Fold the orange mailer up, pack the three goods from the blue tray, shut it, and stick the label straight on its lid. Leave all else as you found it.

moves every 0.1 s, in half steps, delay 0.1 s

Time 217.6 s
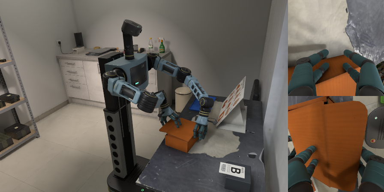C524 R536693553533591476426541553095t519445631i519556631m481556630r481445631e497619497 L575699525476591468445460427034t518525631i519475631m481475631r481525631e563625611

R522482484482500476500m500498501
R530474478488500484500m500496501
R533470475497500497500i500495501m500495502
R538468472507500511500i500493501m500493502 Lm500500499r500501500
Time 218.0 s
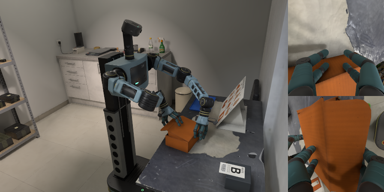C524 R540690550542586470430551550098t519445631i519559630m481559630r481445631e498617498 L575699525476591467445459427034t518525631i519475631m481474631r481525631e563625611

R539470470513500519500i500492502m500492502
R541476469519502525500m500493502
R546486466521502527500t499502500i500494501m500493502
R547498464522502530500t499503501i500494502m500493502r500504501
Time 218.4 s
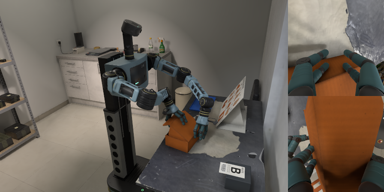C524 R546685545530593478425537554098t519441630i519554631m481556631r481440630e496613493 L575698525476591467445459427034t518525631i519475631m481474631r481525631e563625611

R546508466522500530500t499506501m500493502r500506501
R533510475518500524500t500508502r500508502e495498494
Rt500509502r500509502
R503506497508500509500t500509502r500510502 Lr500502500
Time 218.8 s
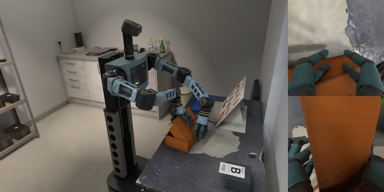C524 R552685542520597485421525557094t518441630i519552632m481552632r481441630e495612492 L575699525476591467445459427034t518525631i519475631m481474631r481525631e563625611

Rt500510503i500499501r500511503
Rt500511503m500498501
Ri500501500r500512503
R497508501504500508500t501511502m500499500r500512502 Lm500500501
R497510501507500511500t500508502i500496500m500494500r500510502
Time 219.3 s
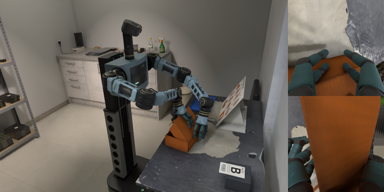C524 R552685542520597485421525557095t519443631i519554632m481553632r481443631e495612492 L575699525476591468445460427034t518525631i519475631m481474631r481525631e563625611

R497512501510500514500t500511502i500487501m500487501r500516502
R497516501512500516500t500516502i500479501m500479501r500523502 Lm500501500
R497518501513500519500t500514502i500486501m500486501r500521502
R497520503513500519500t500511502i500496501m500495501r500516503
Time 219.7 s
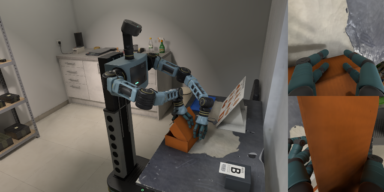C524 R552685541517598488421521557082t518443630i519540633m481540632r481443630e495612492 L575698525476591468445460427034t518525631i519475631m481474631r481525631e563625611

R494524505514500521500t500508502i500504500m500503500r500512502 Lr500502501
R492524506514500521500t500507502i500507500m500506500r500510503
Rt500507502i500507499m500506499r500509502
R492522504t500508502i500506499m500505499r500509502
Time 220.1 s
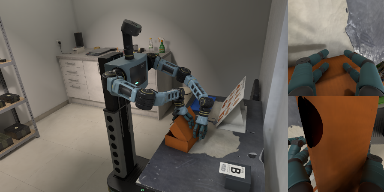C524 R552685542513599491420516558093t519438629i519547632m481547632r481438629e495612492 L575698525476591468445460427034t518525631i519475631m481474631r481525631e563625611

Rr500510503
Rt500511503i500499500m500498500r500514503
Rt500513503i500496501m500496501r500516504 Lr500503500
Ri500495501m500495501r500517504
R496516501507500513500
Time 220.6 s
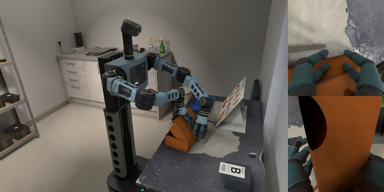C524 R552686542513599491420516558096t519437629i519549632m481549632r481437629e495613492 L575698525476591467445460427034t518525631i519475631m481474631r481525631e563625611

R493502502501498504500i500498501m500498501r500515504
R488484505495498496500t500512503i500500501m500499500r500514503 Lm500501499
R479468512491498489500t500510503i500502500m500501500r500512503
R469454520492500487500i500500499 Lr500499500
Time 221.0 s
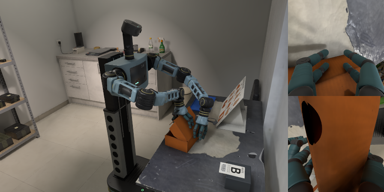C524 R551684542517598488420521556089t519444631i519549633m481548632r481444631e495611492 L575699525476591468445459427034t518525631i519475631m481475631r481527631e563625611

R465446525492500491500t500503501i500502499m500502500r500504501
R465440525499500497500m500503500r500502501 Lm500499501
R469432524505500510500t499500500i500502500r500501500
R475422519513500519500t500501500m500501500r500502500
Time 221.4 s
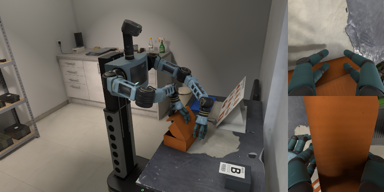C524 R546675546521597485421526556088t519446632i519551632m481550632r481447632e494607491 L575698525476591468445460427034t518525631i519475631m481475631r481526631e563624611

R483412514518500529500t500499499i500504499m500504499r500499499
R494410506521500532500
R518426489523500532500
R539452475520500529500i500501500r500499500
